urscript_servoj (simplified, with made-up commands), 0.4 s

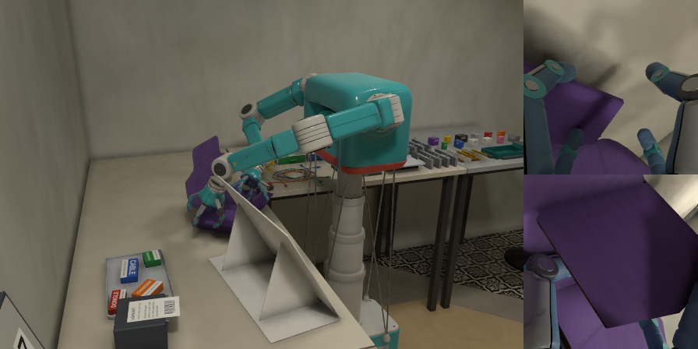R joints 50 47 -88 117 -7 -38 75, 416 -61 861, 56 62 -54, 36 41 84, 60, tips 0 -34 125, 96 0 108, 0 40 123, -91 0 113. L joints 82 41 -97 72 99 -37 -85, 607 144 903, 32 -35 -88, 65 76 -6, 85, tips 0 49 124, 49 0 123, 0 -49 123, -49 0 123. Torso joints 496. Base. Camera 837 1508 1538, -28 -90 -34, -95 31 -1
right: servoj([0.8680, 0.8248, -1.5275, 2.0378, -0.1238, -0.6564, 1.3084])
right: rq_move(133)
right: set_thumb([0.000, -0.034, 0.125])
right: set_index([0.096, 0.000, 0.108])
right: set_middle([0.000, 0.040, 0.123])
right: set_ring([-0.091, 0.000, 0.113])
left: servoj([1.4291, 0.7114, -1.6968, 1.2589, 1.7312, -0.6411, -1.4825])
left: rq_move(82)
left: set_thumb([0.000, 0.049, 0.124])
left: set_index([0.049, 0.000, 0.123])
left: set_middle([0.000, -0.049, 0.123])
left: set_ring([-0.049, 0.000, 0.123])
set_torso([0.496])
set_base([0.000, 0.000, 0.0000])

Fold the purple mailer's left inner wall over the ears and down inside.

right: servoj([0.8579, 0.8185, -1.5280, 2.0203, -0.1328, -0.6448, 1.3105])
right: rq_move(106)
right: set_thumb([0.000, -0.048, 0.119])
right: set_index([0.093, 0.000, 0.110])
right: set_ring([-0.088, 0.001, 0.116])
left: servoj([1.5123, 0.7333, -1.7989, 1.4507, 1.4807, -0.5622, -1.1226])
left: set_ring([-0.050, 0.000, 0.123])
